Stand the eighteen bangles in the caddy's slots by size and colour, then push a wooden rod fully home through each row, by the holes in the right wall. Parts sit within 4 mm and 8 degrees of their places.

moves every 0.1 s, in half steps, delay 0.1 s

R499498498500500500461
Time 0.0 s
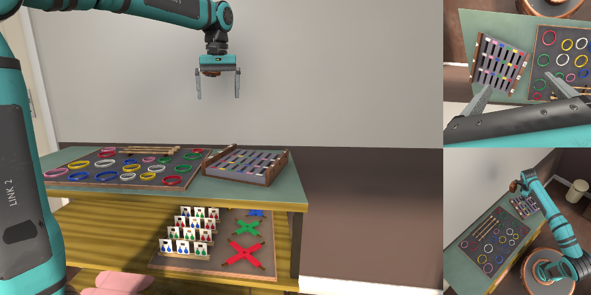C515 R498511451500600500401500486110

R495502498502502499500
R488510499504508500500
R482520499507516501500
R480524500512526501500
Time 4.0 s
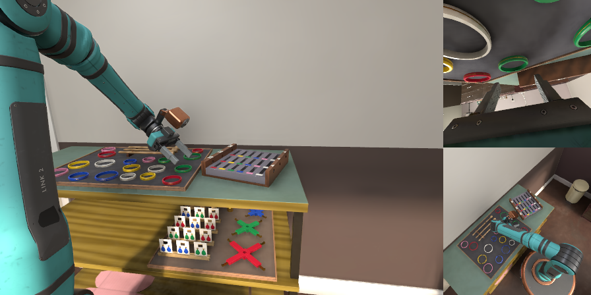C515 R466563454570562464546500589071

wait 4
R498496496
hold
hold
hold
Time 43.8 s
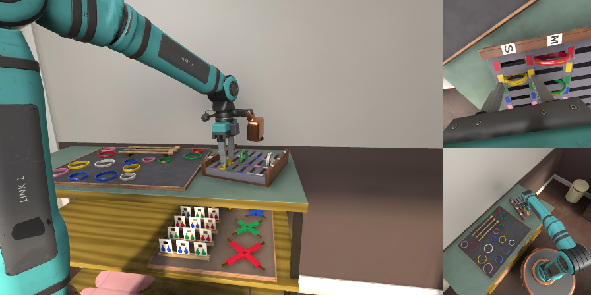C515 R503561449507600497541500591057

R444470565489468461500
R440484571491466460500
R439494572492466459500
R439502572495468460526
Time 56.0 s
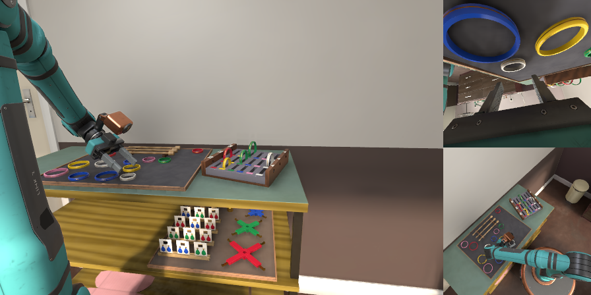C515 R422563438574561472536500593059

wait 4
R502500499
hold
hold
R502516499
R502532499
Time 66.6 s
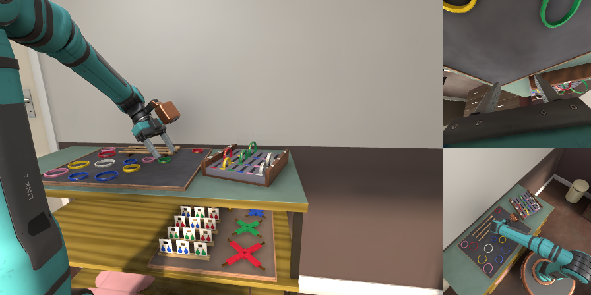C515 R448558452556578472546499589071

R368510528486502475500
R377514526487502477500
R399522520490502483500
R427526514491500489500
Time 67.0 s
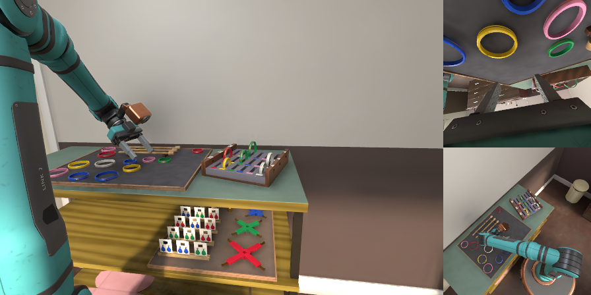C515 R427559457566567467546499589071

R455524507494500492500
R478518504
hold
hold
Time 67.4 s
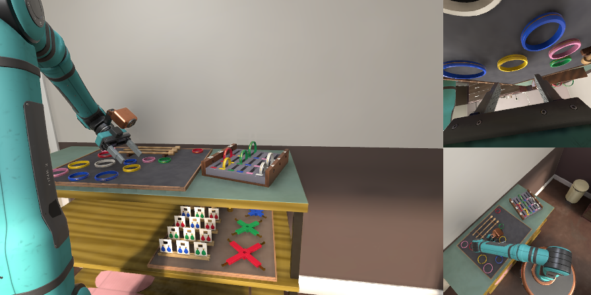C515 R418563459570562465546499589071

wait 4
R502498499
hold
hold
R502516499
R502532499499500503500
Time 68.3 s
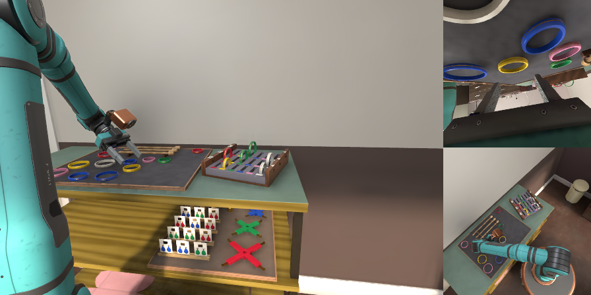C515 R417563460570561464546499589071

R502542499
R501538497
R501524497
R501514497
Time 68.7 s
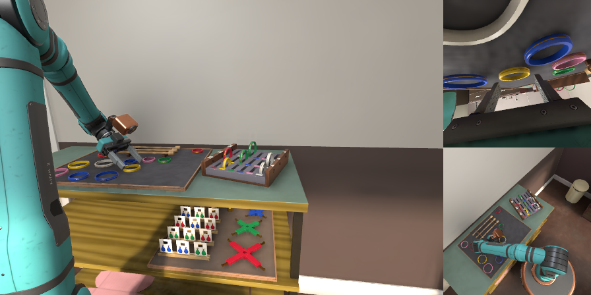C515 R418569460570562464546500589071

hold
hold
hold
R499498498500500500488
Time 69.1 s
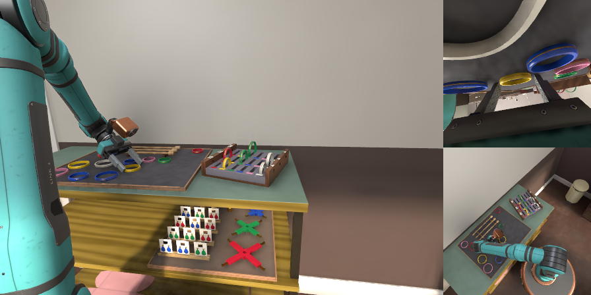C515 R418571460570562464546500589071

hold
hold
hold
R502498499
hold
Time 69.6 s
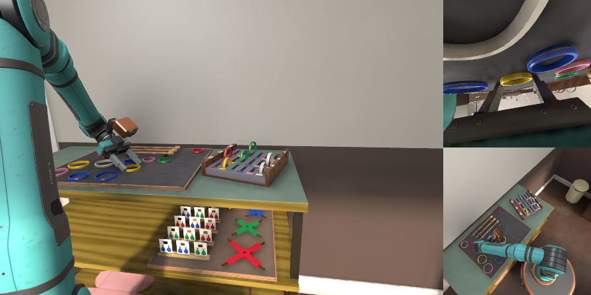C515 R417571460570562464546500589061

hold
R508482498501500502500
R519468498504500505500
R542454500509500514500
R567448502513500523500
R592448504516500530500
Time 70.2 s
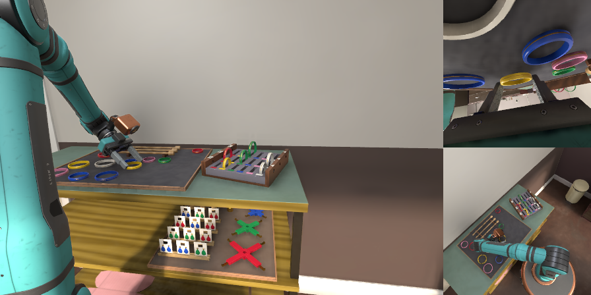C515 R420568460568564465546500589061

R610452504519500536500
R622458506520500539500
R628464505521500541500
R630468506521500541500
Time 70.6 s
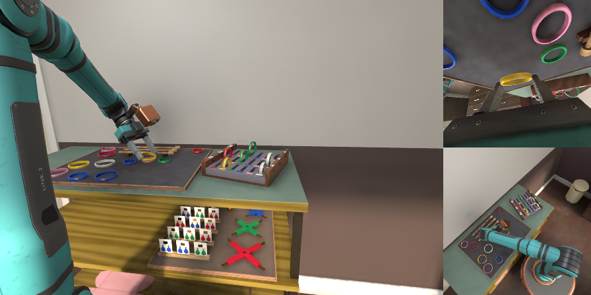C515 R435560460555578471546500589061

R630470506522500538500
R630470506522500538500
R630470506522500538500
R630472506522500538500
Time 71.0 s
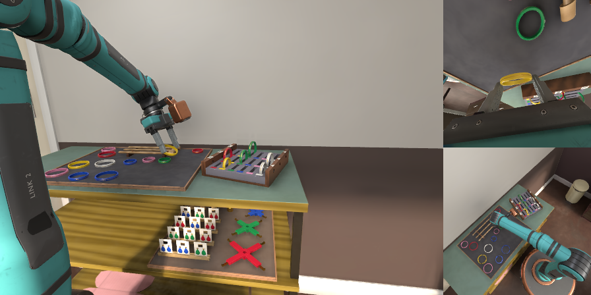C515 R456556461536591481546501589061

R629470507522500538500
R629472507522500538500
R629472507523500540500
R630476506521500541500
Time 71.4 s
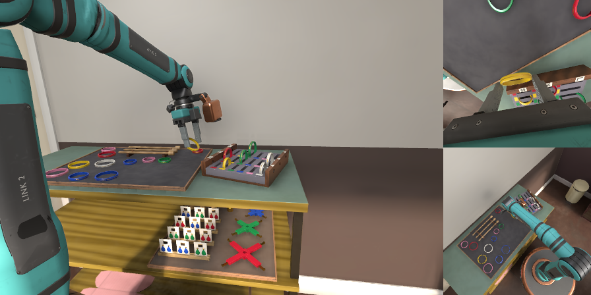C515 R476552462515599492546500589061

R630480506520500539500
R630494506520500539500
R624512507522500538500
R604536505520500535500
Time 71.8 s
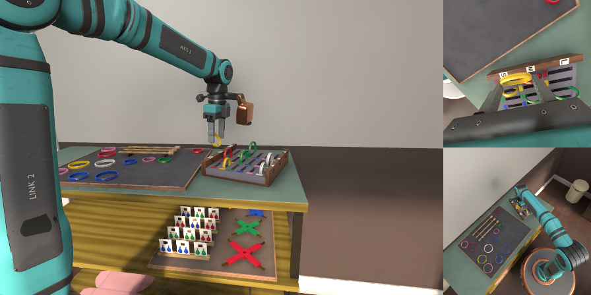C515 R497549463492600503546501589061

R578554502517500532500
R547558501513500523500
R524552500509500516500
R508534498
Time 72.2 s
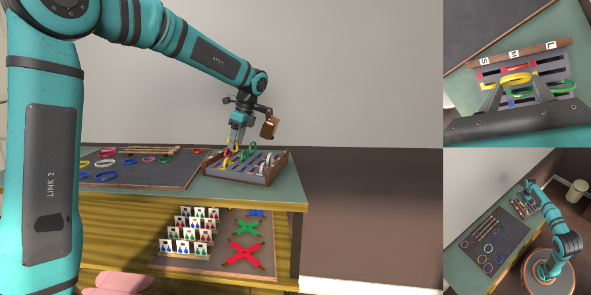C515 R512556464474596513546500589061

hold
hold
R499498498
hold
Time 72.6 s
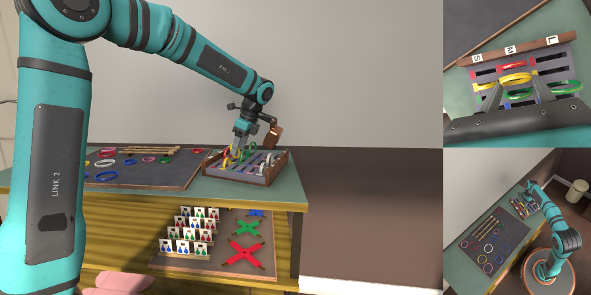C515 R513560464471594515546500589061

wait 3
R497496497
hold
hold
R496498500
R494500501
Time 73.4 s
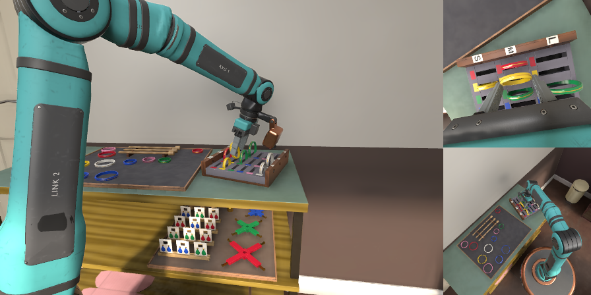C515 R512560464471594515546500589061

R490502502
R490504502
R488504503
R490506502
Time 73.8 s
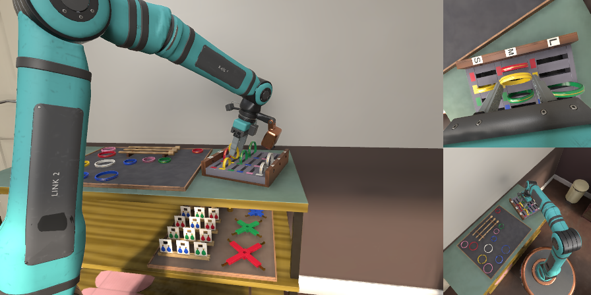C515 R511561465471594515546500589061

R492506502
R496506500
R501504497498500496500
R507502492493500490500
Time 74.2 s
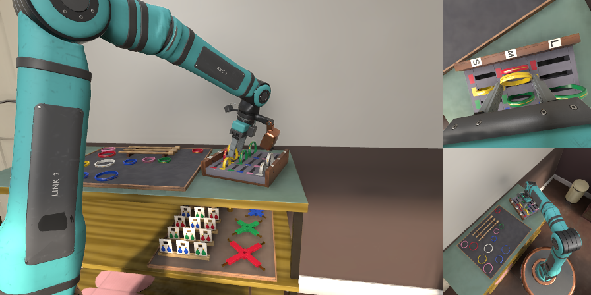C515 R511562465471594515546500589061

R513500490489500481500
R515500489485500472500
R514502491486500469500
R508506494487500471500
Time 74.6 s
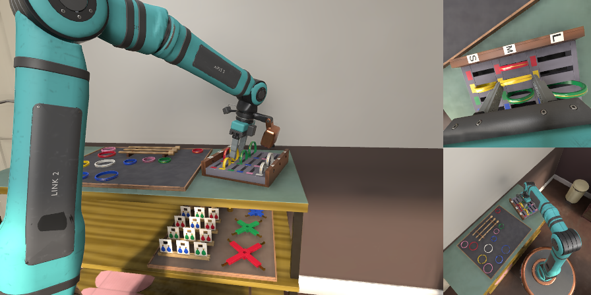C515 R512563464480598510546500589061

R503508497488500475500
R501510497489500476500
R501512497490500478500
R499508498492500484500
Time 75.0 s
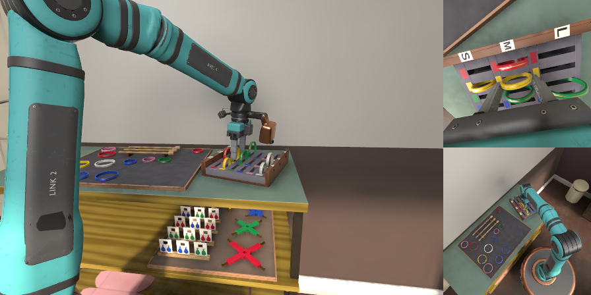C515 R513565464494600503546500589061

hold
R499500498
hold
hold
